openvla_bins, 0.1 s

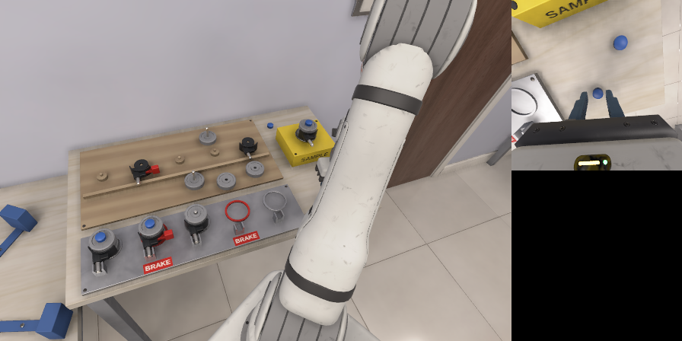R 212 57 867, -6 65 76, 99 -6 13, 33. Base. Camera 1594, 6 -65 -76

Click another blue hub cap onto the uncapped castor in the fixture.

128 130 130 128 128 128 77 128 128 128
